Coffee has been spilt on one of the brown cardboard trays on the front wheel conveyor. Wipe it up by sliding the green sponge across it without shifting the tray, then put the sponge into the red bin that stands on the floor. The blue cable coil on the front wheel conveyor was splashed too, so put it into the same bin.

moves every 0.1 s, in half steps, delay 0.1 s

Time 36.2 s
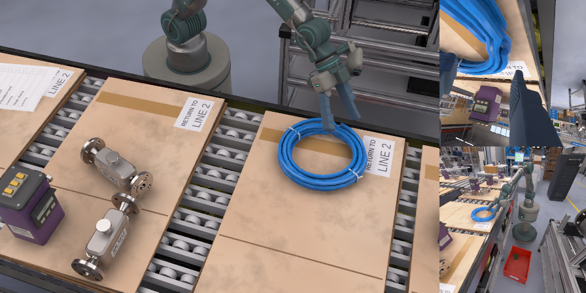C549 R579751483543571444579500561077e490670584

R509536480
R499526486
R493516487
R490506493
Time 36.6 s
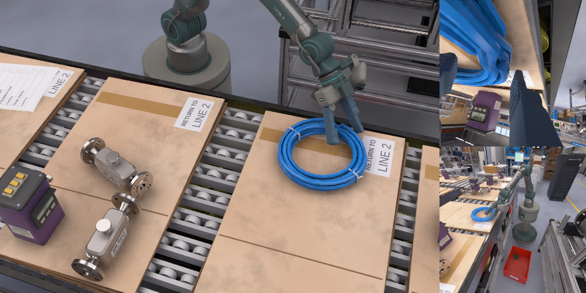C549 R580757479543571444579500561077e492673580

R491500495
R494498499
hold
hold
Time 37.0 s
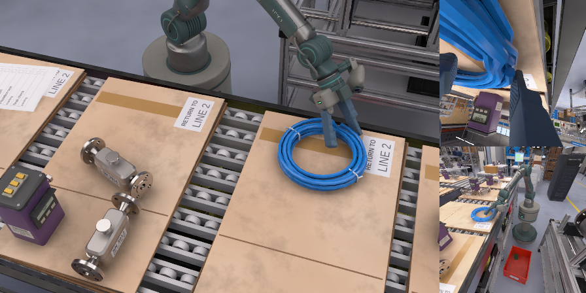C549 R579758479543571444579500561077e492673579

R499496502500500500460
R499496502500500500460
R497498501500500500460
R497498501500500500460
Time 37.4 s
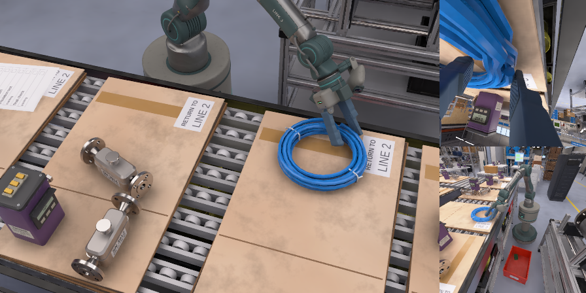C549 R579758479543571444579500561036e492673579

R497498501500500500477
hold
hold
hold
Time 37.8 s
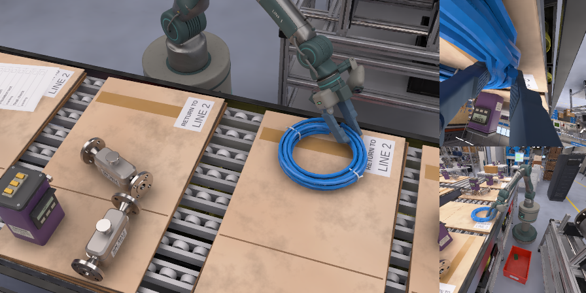C549 R579758478543571444579500561034e492673579

R498492504
R500484504
R500470504
R498456508499498502500
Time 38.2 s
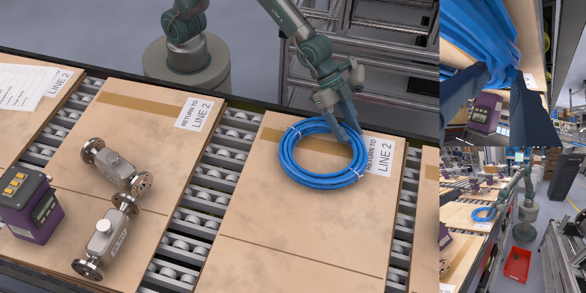C549 R579757479544571445579499561034e492673580

R499442515496494503500
R498430524495490504500
R500434530495490504500
R502444530496490503500
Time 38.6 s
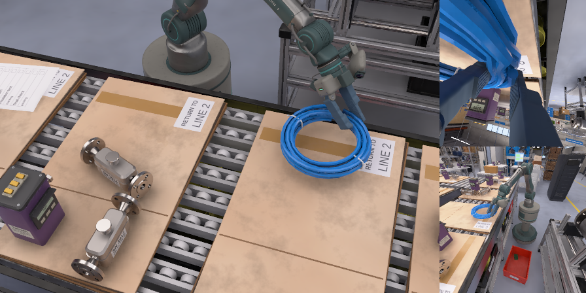C549 R580744484547571447576499565034e488669585

R501462523496490503500
R499474515
R499484506
R498490504
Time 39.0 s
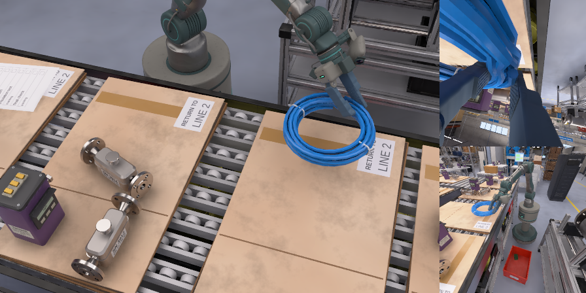C549 R581739487549571449573499568034e486667587

hold
R495494502496498503500
R495494502495498504500
hold
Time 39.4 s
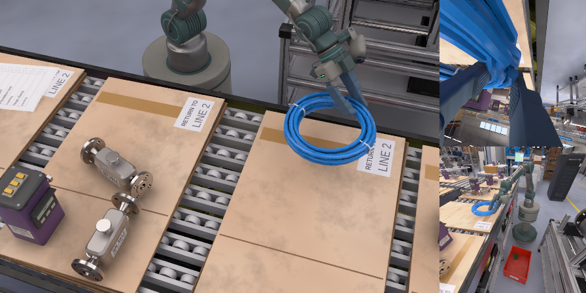C549 R581739487549570449572500569034e486667587

hold
R496494500
hold
R498494504
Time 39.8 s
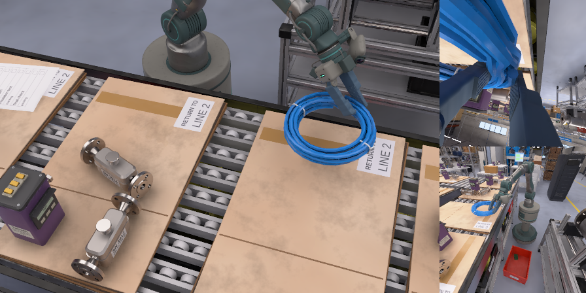C549 R581739487549571449572500569034e486667587

R503494511
R513496523496496503500
R523496537496492503500
R533498552498490504500
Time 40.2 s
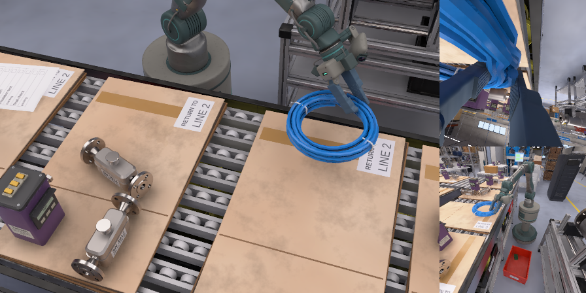C549 R584739491550570450570500571034e487667589

R542498566498488504500
R549500581496484503500
R553500592496482503500
R553500599498482504500
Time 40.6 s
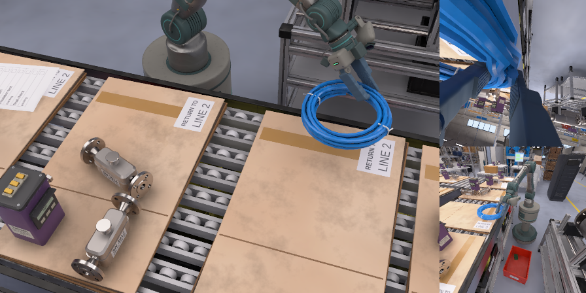C549 R595740508555570455562500578034e488666594

R551500603498482504500
R548500605496482503500
R542500607496480503500
R540502608499480502500
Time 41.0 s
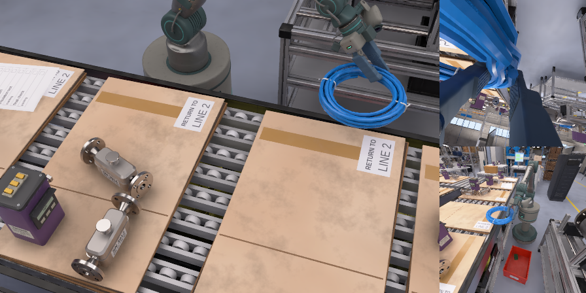C549 R607742530560571463552501586034e490665600

R535500608499480502500
R531502607496482503500
R526506607497484501500
R520518597500486500500
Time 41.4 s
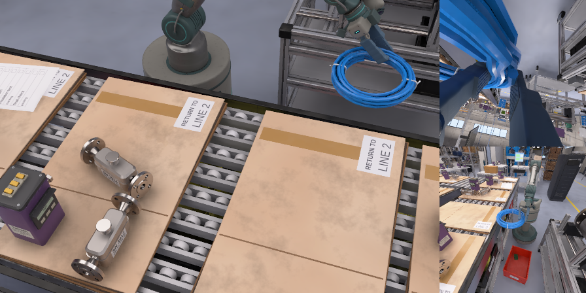C549 R615744553564571472540500592034e491664606

R513532582504492500500
R504548564507500499500
R499564547510506499500
R495582531514512496500
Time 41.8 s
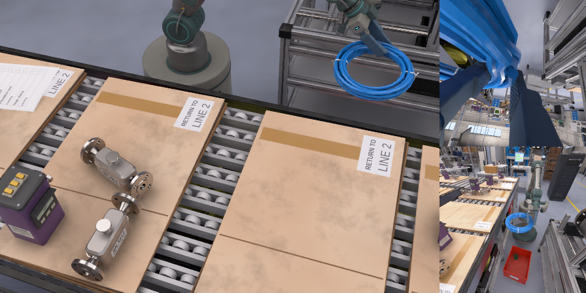C549 R617755568566572478539493592033e494665609

R488596514515518497500
R483604507518520496500
R483604502518522496500
R483604498518524496500
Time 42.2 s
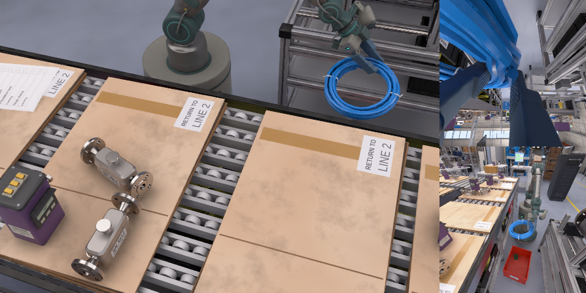C549 R616778571567572480551476583033e503670607

R481602492515524497500
R479600484515526497500
R476600480517526498500
R479598480518526496500
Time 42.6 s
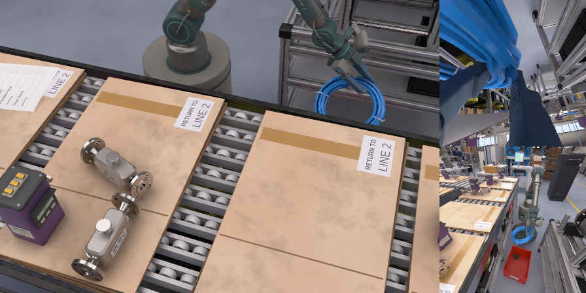C549 R614798571567572479562463569033e512676604

R480594478516528495500
R480588473517530493500
R479584471517530493500
R479582468517530493500
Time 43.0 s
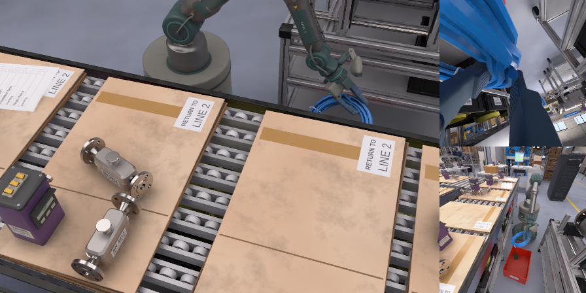C549 R611818566567570477571449549033e523688598

R480582466515530492500
R482582465516530491500
R481580467518528492500
R480580466520528493500
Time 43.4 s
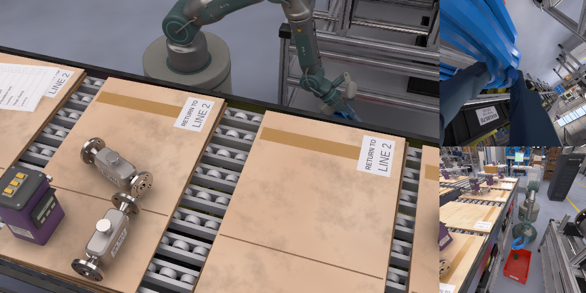C549 R607840558568568472573435521033e534706589

R480580466518528492500
R480582469519528490500
R480582469519528490500
R480578469520528493500
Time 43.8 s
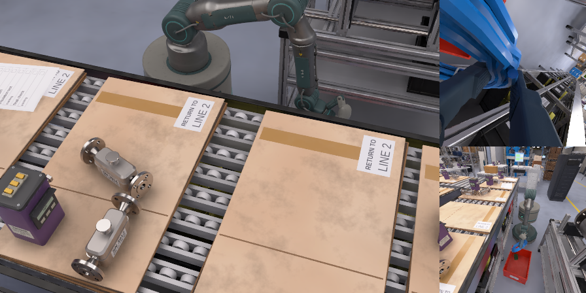C549 R604858551569565468568426496033e540723582

R481570472518526492500
R483558477515522492500
R483548482512516495500
R487534486511512497500
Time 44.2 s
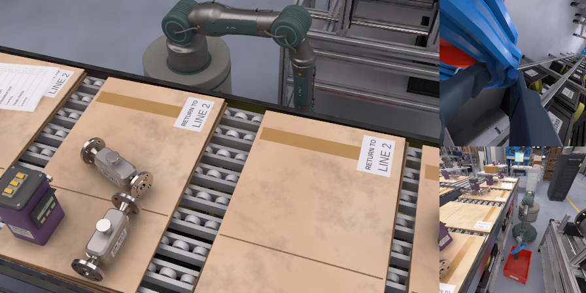C549 R601872546568563464559423477033e542738578

R490522493507508499500
R496508495504504500500
hold
R497494501504500502500
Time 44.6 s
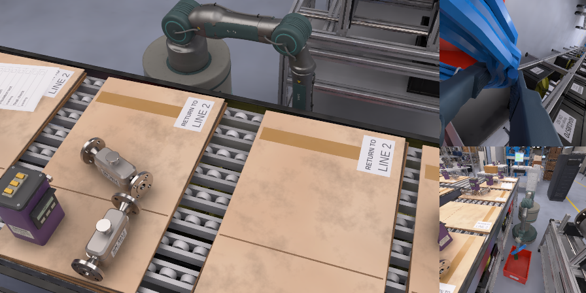C549 R600876544568563463557423472033e542741577

hold
R497494501504500502500
hold
hold
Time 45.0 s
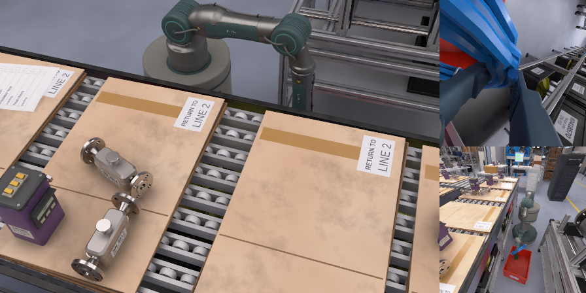C549 R600876544568564464557423471033e542741576

R497508501502500501500
R497522501
R497546501
R499566502
